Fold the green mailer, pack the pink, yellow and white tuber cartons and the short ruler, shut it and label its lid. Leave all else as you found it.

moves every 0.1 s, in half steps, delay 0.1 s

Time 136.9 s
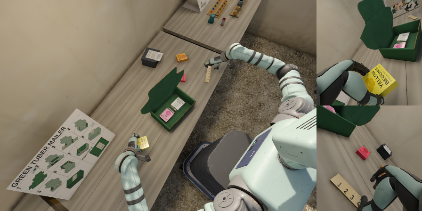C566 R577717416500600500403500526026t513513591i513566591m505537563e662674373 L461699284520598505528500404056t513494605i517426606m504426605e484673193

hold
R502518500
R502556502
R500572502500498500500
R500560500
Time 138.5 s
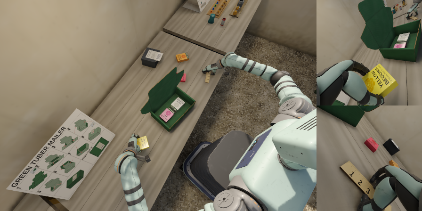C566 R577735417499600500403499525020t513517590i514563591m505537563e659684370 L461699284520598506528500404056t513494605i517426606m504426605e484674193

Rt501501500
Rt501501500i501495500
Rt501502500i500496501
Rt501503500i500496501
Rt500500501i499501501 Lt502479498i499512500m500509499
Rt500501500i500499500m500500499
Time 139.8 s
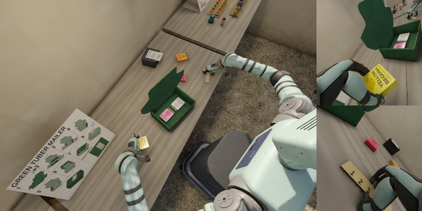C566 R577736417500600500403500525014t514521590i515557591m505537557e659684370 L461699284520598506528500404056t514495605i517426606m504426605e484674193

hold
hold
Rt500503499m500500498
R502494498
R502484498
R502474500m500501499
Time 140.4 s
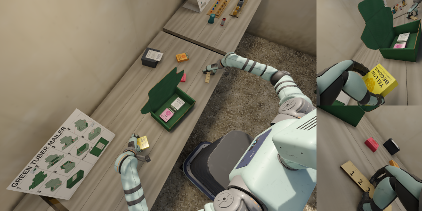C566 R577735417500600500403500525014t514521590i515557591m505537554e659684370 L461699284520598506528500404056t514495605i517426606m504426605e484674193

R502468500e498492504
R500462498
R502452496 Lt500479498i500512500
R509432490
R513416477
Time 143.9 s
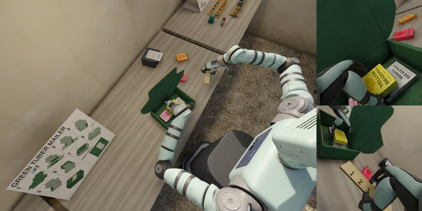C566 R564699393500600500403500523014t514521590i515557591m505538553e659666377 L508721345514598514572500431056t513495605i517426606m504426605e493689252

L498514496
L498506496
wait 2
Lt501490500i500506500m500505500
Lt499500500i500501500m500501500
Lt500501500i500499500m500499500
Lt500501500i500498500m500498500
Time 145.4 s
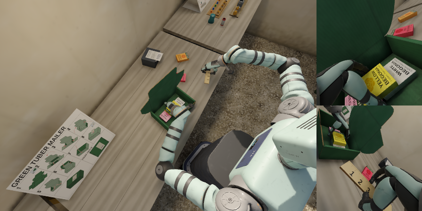C566 R564699393500600500403500523014t514521590i515557591m505538553e659666377 L508724345514598515572500431075t513505605i518417606m504417606e494691251

hold
R485496481500506500500e482514503
R456498452500516500500
R437498431500520500500 L500488496
R430498425500522500500 L500468496
R432498425500522500500 L498442496
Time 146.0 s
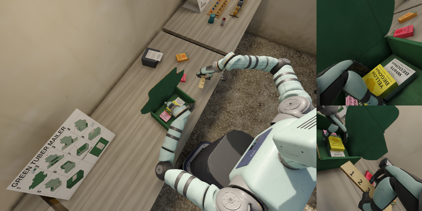C566 R554700382501600500406501534014t514521590i515557591m505538553e650669378 L508723345514598515572500431074t513505605i518417606m504417606e494691251

R432496425500522502500 L498416492
R432496425500524502500e400522497 L497410472e474460495
R434498425500524500500t499503499i501494498e393520489 L489422444e464464470
R432498425502522500500 L474442423498504500500
R432498423502522500500 L460462414498510502500
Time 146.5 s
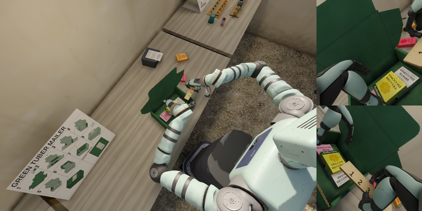C566 R535700363500600500416501554014t514521590i515557591m505538553e624674379 L506703337514598515572501430074t513505605i518417606m504417605e488683249

R430498427500522502500 L448478414496516504500
R429504431500520502500 L438490419494520506500
R427518448500516500500 L434496423494522508500
R426534468500510500500 L432496425492524508500
R441556485 L432496425492524508500e498486412
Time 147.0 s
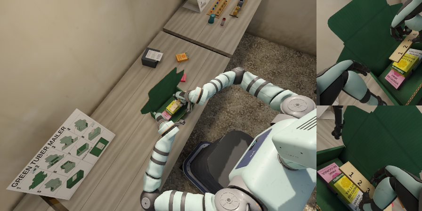C566 R514704346501600500427500569014t513521591i515557591m505538553e596674370 L489699314510599510559502419074t513505605i518417606m504417605e480678225

R468578496 L434498425494524508500
R490576502 L434498427494524508500
R502554504 L434496427494524508500
R504532502 L434496427494524508500
R504518500 L434498427495524510500e513482443
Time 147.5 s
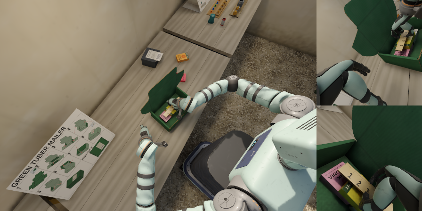C566 R507721345501600501428500569014t513521591i515557591m505538553e591682363 L470699293504600503538501408074t513505605i518417606m504417605e481672200

R504510500 L449498442494518508500e512492461
L477498473e505498486
hold
hold
hold
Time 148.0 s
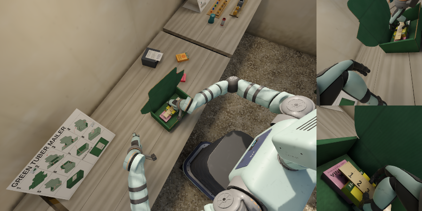C566 R508723345501600500428500569014t513521591i515557591m505538553e592684362 L461699284500600500528500404074t513505605i518417606m504417605e483669191

hold
hold
hold
Rt500502499i500497499
Rt500501500i500499500
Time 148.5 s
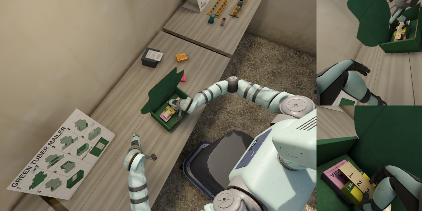C566 R508723345500600500428500569014t513521591i515557591m505538553e592684362 L461699284500600500528500404074t513505605i518417606m504417605e483669191

Rt500499500i500501500
Rt500498500i500502500
Rt500497500i500503500
Rt500497500i500503500
Rt499493500i499507500m500499503
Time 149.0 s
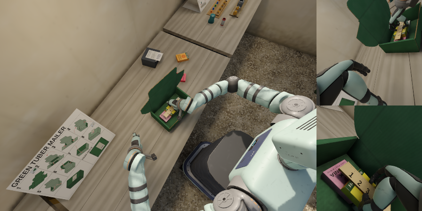C566 R508723345501600500428500569018t513518591i515559591m505538553e592684362 L461699284500600500528500404074t513505605i518417606m504417605e483669191

Rt500495500m500500505
Rm500500505
Ri499502500m500500505
Rm500499504
Rm500499504
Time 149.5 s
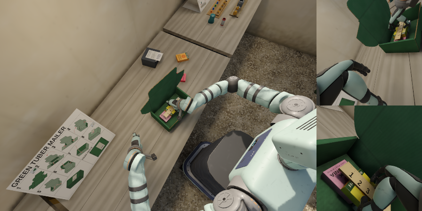C566 R508723345500600500428500569026t513513591i513566591m505537559e592684362 L461699284500600500528500404074t513505605i518417606m504417605e483669191

hold
hold
R502490500
R502472500
R504450502
R510424504
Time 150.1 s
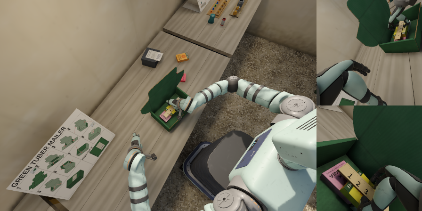C566 R507721345500600500428500569026t513513591i513566591m505536562e591683363 L461699284500600500528500404074t513505605i518417606m504417605e483669192

R524414507
R553426513
R573442524500498500500
R580460540500492500500
R581476554498486498500
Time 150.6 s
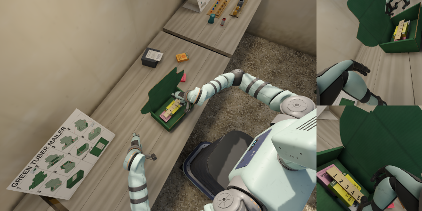C566 R517702348500600501427499569026t513513591i513566591m505536562e597676370 L461699284500600500528500404074t513505605i518417606m504417605e483669192

R577488564498480498500
R573496568500476498500 L502496500
R570498571500476498500
R570498571500476500500
R570498571500476500500
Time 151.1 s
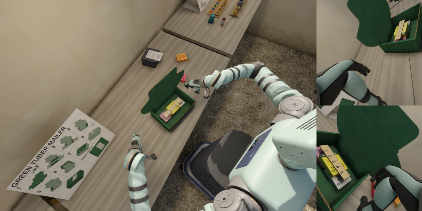C566 R538699365500600500415500553026t513513591i513566591m505536562e625674379 L461699284500600500528500404074t513505605i518417606m504417605e483669192

R572498573500476500500
R570498571500476500500
R570498571500476500500
R570498571502476500500
R559498557502480500500
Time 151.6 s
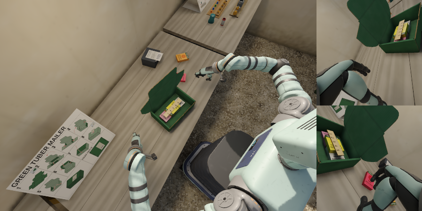C566 R557699385499600500405500532026t513513591i513566591m505536562e652669378 L461699284500600500528500404074t513505605i518417606m504417605e483669192

R532496530
R508498508500498498500
hold
hold
hold
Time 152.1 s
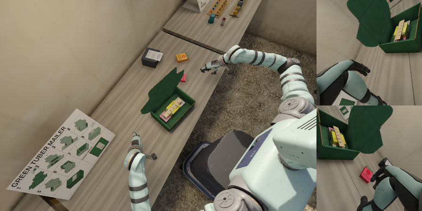C566 R564699393500600500403500524026t513513591i513566591m505536562e659666376 L461699284500600500528500404074t513505605i518417606m504417605e483669192

hold
Rt500499502i500502503m500500502
Rt501494508i500508510m499502514
Rt502486513i502517513m498518534
Rt501480510i503517509m498538539
Rt501483505i505513503m499546529
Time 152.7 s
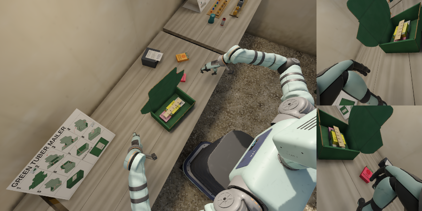C566 R564699393500600500403500524037t514507599i513575601m505538578e659666377 L461699284500600500528500404074t513505605i518417606m504417605e483669192

Rt499491500m500538510
Rt498496499i502503500m500522501
Rt498498499
hold
hold
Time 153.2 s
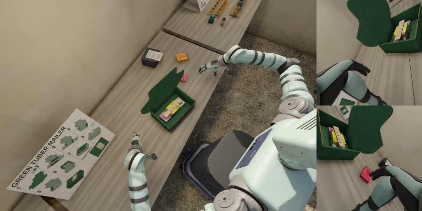C566 R564699393500600500403500524081t513491603i518589604m503589605e659666377 L461699284500600500528500404074t513505605i518417606m504417605e483669192

R480490503483520513500t500511501i500495501m500494500e490522498 L497490520515480483500t500496500i500504500m500505500
R460482508463540528500t500516502i500490501m500489500 L492482544530460464500t500490500i500509500m500511500
R452480510458546532500t500516501i500488500m500488500 L489480553534454460500t500490500i500510500m500511500
R452480510460546532500t500513500i500492499m500488500 L489480553534454460500t500491499i500509499m500512499
R454480508460546534500t500511500i500492499m500488500 L493480552536454460500t500491500i500509500m500512500
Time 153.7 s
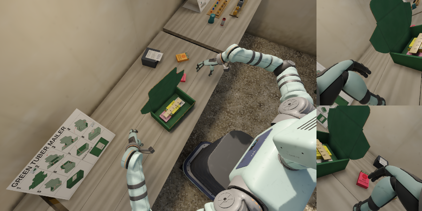C566 R556696394482596480412493547064t513503605i518578606m503580605e656671376 L460696293519596519551507414058t513497605i518425606m504426606e483673195

R454482506460548534500t500513500i500489500m500488500 L492482550536452460500t500490500i500510500m500512500
R452482504460548532500t500506500i500487500m500488500 L495482552536452460500t500489500i500511500m500505500
R444484503460546532500t500504500i500488500m500490500 L497484560534454460500t500491500i500505500m500505500
R428488496469536526500t500503500i500495500m500495500 L504488576527466471500t500497500i500504500e507546568
R415492484481522517500i500496500m500496500 L514492587517478483500m500501500e506540584
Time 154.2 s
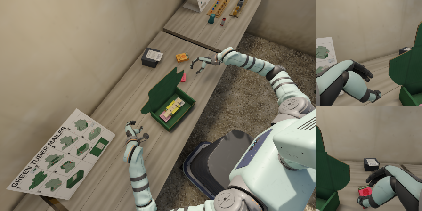C566 R541691396442573463444497582034t513516605i517563605m503563606e649680375 L458691309535572560585503447031t513483605i518439606m504439605e485683203

R424494466492512508500t500499500i500499500m500499500 L532494579508488492500t500495499i500506499m500502500
R446496455t500503499i500496499m500497499 L543496558t500498500i500501500m500501500
R472496465t500502500i500499500m500499500 L533496528
R493494484t500504500i500498500m500498500 L514494507502500502500i500498500
Rt500507499i500497500m500498500
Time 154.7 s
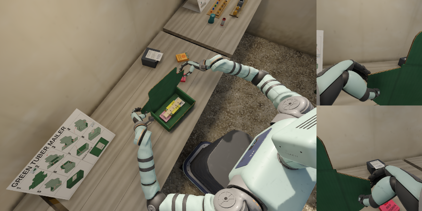C566 R523690389433565464453501588026t513519604i517558605m503558605e634687373 L465690328534565568590499456025t513480605i518442606m504442605e486689219

Rt500499500i500501500m500501500
Rt500498500
L502498498
Rt500504500i500496500m500495500 Lt500493500i500505500m500505500
Rt500504500i500496500m500495500
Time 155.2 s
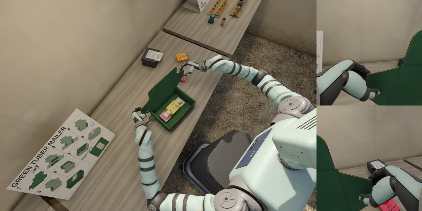C566 R523690388433565464453500588026t513520604i517559605m503559605e634687373 L465690328534565568590499456026t513480605i518441605m504442605e486690219

Rt500504500i500496500m500495500 Li500505500m500505500
Rt500503500i500496500m500495500 Lt500494500i500505500m500505500
Rt500503500i500496500m500495500 Lt500494500i500505500m500505500
Rt500503500i500496500m500495500 Lt500494500i500505500m500505500
Rt500503500i500495500m500495500 Lt500494500i500505500m500505500
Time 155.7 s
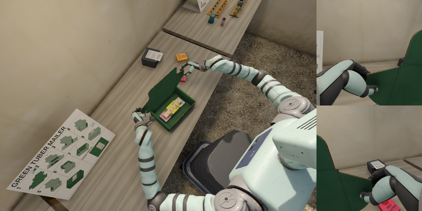C566 R523690388433565464453500588014t513526604i517553605m503551605e634687373 L465690328534565568590499456009t513471605i518449605m504449606e486690219

Rt500504500i500495500m500495500 Lt500494500i500505500m500506500
Ri500495500m500494500 Lt500496500i500506500m500501500
Rt500504500i500495500m500494499 Lt500497499i500505500m500502499
Rt500504500i500495500m500500499 Lt500491497i500504498m500504498
Rt500502499i500498499m500498499 Lt501485494i499507496m500507497
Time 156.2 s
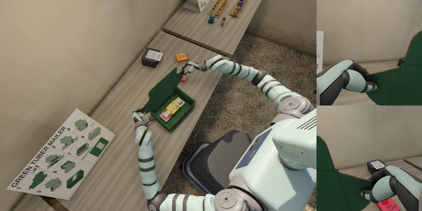C566 R523690388433565464453500588003t513530604i517546605m503545606e634687373 L465690327534565568590499456001t513467606i518455606m504452606e486689219

Rt501508497i500496498m500496498 Lt502480492i499509495m500508496
Rt501513495i499493496m501493497
Rt501514494i499492496m501493496 Lt502483493
Rt501514495m501492497
hold
Rm500493497
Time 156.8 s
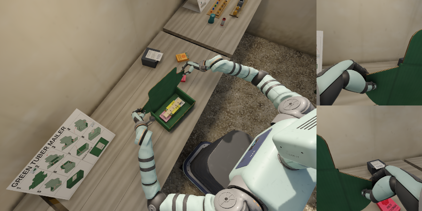C566 R523690388433565464453500588000t513532604i517542604m504544606e634687373 L465690328534565568590499456000t512465605i517455605m503453606e486690219

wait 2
R506498494500504500500 L506498496500496500500
R511498487500510500500 L511498489500488500500
R515498479500520500500 L521496485500478500500
R517496473500530500500 L527496485500470500500
R514496469500536500500 L531498486500464500500
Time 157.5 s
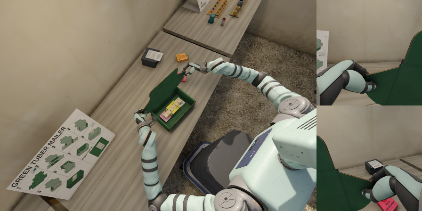C566 R525690386430565470461500592000t513532604i517542604m504544606e635689372 L467690326527565571593499464000t512465605i517455605m503452606e487692218

R510496463500538500500 L536496490500460500500
R504498462500538500500t503513495m500491495 L540496496500462500500
R498498460500536500500 L542496502500466500500t505485494m501510496
R494498460500530500500 L538498508500470500500
R490498462500526500500 L535498512500474500500t503485494i500512495m501507497
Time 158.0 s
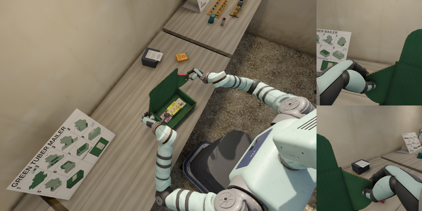C566 R528690379424565496495500600000t512533603i517544604m503544605e627699365 L475690323501565576600500499000t512464604i517454605m503453605e495701226

R484498467500522500500m501494497 L533498514500478500500e531518555
R482500469500520500500 L531498516500480500500e529514553
R481500471500518498500e442524451 L527498521500482500500t500483493i498511495m500503498e535514554
R477498475500518498500e443522447 L525498525500484500500e541514554
R477500477498516500500 L525498525500484498500e543512552
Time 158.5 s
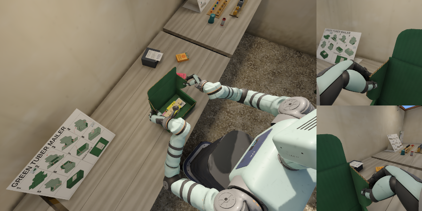C566 R525690371425565512516500599000t515532604i516544605m504542604e612706353 L482690327484565575598500521000t516465605i519453606m504455605e504707240

R477500479498514500500 L521500525500486498500t498484493e538508546
R475500483500510500500t497513495 L517500525500492500500e530502537
R475500485500504500500 L513500523500496500500t497485494m500506498e517498525
R481500489498500500500 L511500519
hold
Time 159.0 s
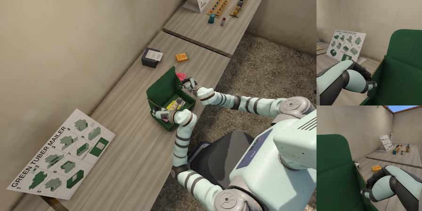C566 R520690368428565523530499595002t516532604i516548606m504545606e602708345 L485689332474565571594501534001t516464604i516448606m503452605e514709251

L506502508502504498500t496486494m501508497
Rt495513495
hold
Rt496511496m500493497 Lt496487495i500516495m500507497
R498498500496488500500t498505498i501495498m500497498e508500506 L496498502500514496500t498494498i500507498m500503499
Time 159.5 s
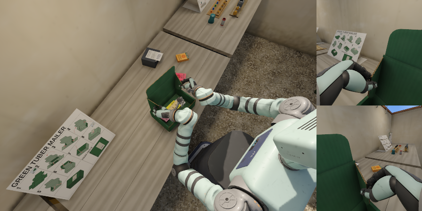C566 R519690368428565524531499595003t516532604i516549606m504545606e601708344 L485689332473565571594501535002t516464605i516447607m504452606e514709252

R505496514494478498500t501500500i500501500m500501500e519502511 L486496495498524492500t500501500i500499500m500499500
R517496521494466498500t500499500 L479496483498534492500
R529496523496458500500t500498500i499502500m500502500 L479498471500542496500t500502500i500498500m500498500
R543496524498448504500t500497500i500503500m500503500 L476496455504552498500t500502500i500498500m500497500e430482387
R555496527496440508500t500496500i500504500m500505500 L475496443510560498500t500504500i500496500m500495500e431472359
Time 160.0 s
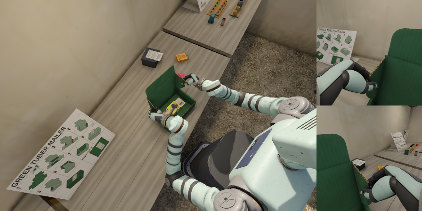C566 R524690372425567502505503600005t516531604i516550606m504547606e610708350 L481689328496567574600498508005t516466605i516446607m503450606e506707242

R550498542495436514500t498490500i501509500m500512500 L461496450516564495500t499511500i500493499m500491500e447462360
R533500560493434520500t497485501i501513500m500513500e610458543 L440498465520566491500t498516500i501490499m500487500e460456388
R508500576491440520500t497481501i501516500m500517500e556458535 L425500490520560491500t498520500i501487499m500485500
R482502579491452514500t498485500m499513500 L421502516516550493500t498517499i501489499m500488499
R465500558495468510500t499492500 L442498533512534495500i501495499
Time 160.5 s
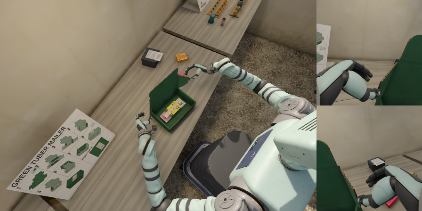C566 R531690385430555455449505586039t514513605i517566606m504564606e639698365 L468690320542556572588495452037t514484605i517433606m503434606e492697213

R459498524496482508500i501502500 L474498539510516496500t499505500
R472496501498492506500 L497498526506506498500
L506496508
hold
R502498498 L502496498i500500501
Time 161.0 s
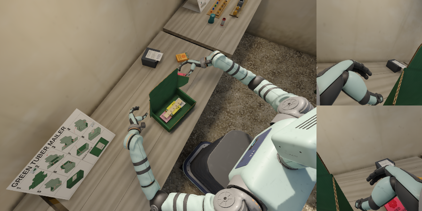C566 R524690390433551445438504579049t513508605i518570606m503570606e632694369 L463690327552550569581496441048t513491605i518430605m503430605e488693219

hold
hold
L500498500
R500498500 L500498498
L500498498
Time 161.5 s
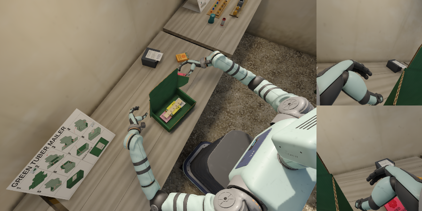C566 R524690390433551445438504579049t513508605i518570606m503570606e632694369 L463690327552550569581496441048t512491605i518430606m503430605e488693220

hold
hold
R509498472502498504500 L526498493504504502500
R513498445502498508500 L550498490508506504500
R503496444500496508500 L552498497508504502500
R490498454498494506500 L544498508506504498500
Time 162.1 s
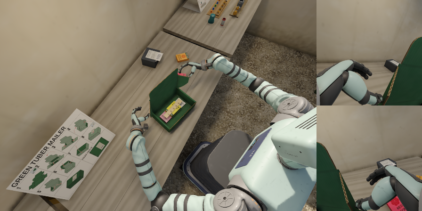C566 R525691385432549446438501578049t513508605i518570606m503570606e635697367 L468690326553549569580499440048t512491605i518430606m503430605e490696217

R482500465494496506500 L535500518508506494500
R481500471492498508500 L529500523508504494500
R479498471494502506500 L529498523506498496500t501500500
R479498471498512502500t500501499 L529498523502486498500
R481498475500534500500e468542456 L525498519500466500500e542540530
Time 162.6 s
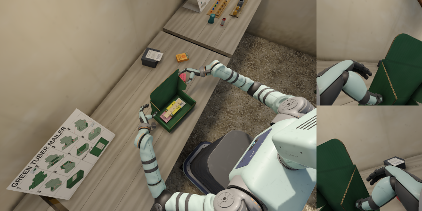C566 R520691375431543442436500577049t512508605i518570606m503570606e632701363 L477691331556543571578500438048t512491605i518430606m503430605e494700220

R485496479502554500500e454560424 L521498515500448500500t502501499e568560545
R485496485502562500500t501500500 L515496515500438500500
R483496489500558502500 L511496515500440502500
R490496493500536502500 L506496510502462502500t502500500m500501500
R496498498500514500500
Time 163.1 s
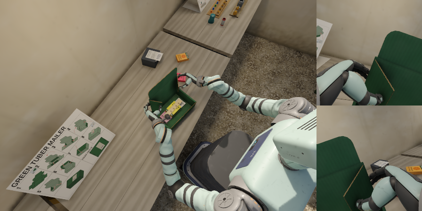C566 R515691372412543478475500597048t512509604i518570606m503570606e619715344 L481691336520543588598500478049t513492604i518430606m503429605e511713232

Rt502500500m500499499 Lm500502501
R502498498 Lt501499501
Li500500499m501503500
R498496498t500504501i500497500 L500496504t500495501i500503500m500501500
R486496501498500498500t500506500i500496499m501500500 L501496514498500498500i500505499m500500499
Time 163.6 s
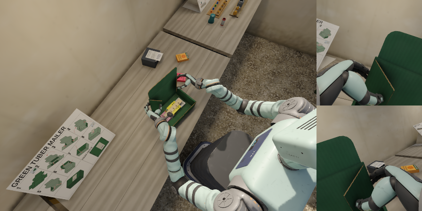C566 R514691372411543483481500598049t513509604i518570606m503571605e617716341 L481691337515542589599500484049t513492605i518430605m503429606e514715234

R478496503498498496500 L499496524496502496500i500505500
R476496503498490498500i500500499 L497498526498510498500t500496500i500499500
R476498501500478500500t501504500 L497498522500520500500t500496499
R480498501500470502500t501504500i500501500m499500500 L499498518500530500500t500496499
R484498501500464502500 L499498516500536500500t501496500
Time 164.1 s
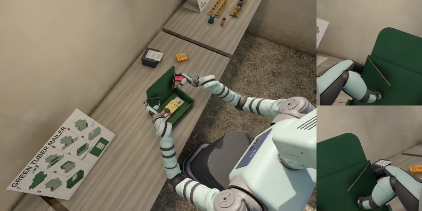C566 R508691372415544472469502595042t512515604i518568605m504571605e614712346 L480691343525544586596498473042t512485604i518431605m503429605e510711238

R488498503500460500500t501505499i500495500m500498500 L499496512502540498500t501495500i500506500m500502500
R490496502498458500500t501503500i500494500 L498496510502542498500t501497500i500507500
R494496502498462500500t500504500i500494500m500497500 L498496506500538500500t501497499i500507499m500503500
R498494502500472502500t500504500i500496500m500497500 L498496502500530500500t501496499i500505499m500504500
R500494500500484502500i500497500m500497500 Lt501495499i500503500
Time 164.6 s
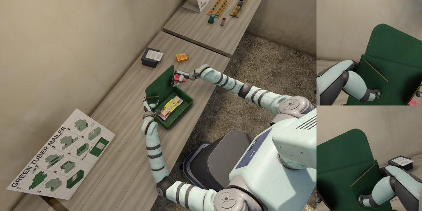C566 R506691372430543443438502578034t513519604i518563605m504568605e618701361 L480691346555543572580498440034t512481604i518437605m503432605e495700234

R502496498t501504499i500497500m500497500 L502494498502504500500
Rt501505499i500496500m500497500 Lt500494499i500503500m500502500
Rt501507499i500495500m500497500 L502496498500500500500t500493499i500505499m500503500
Rt501507499i500494500m500497500 Lt501492499i500506499
Rt501508499i500493499m500497500 Lt501492499i500507499m500503500
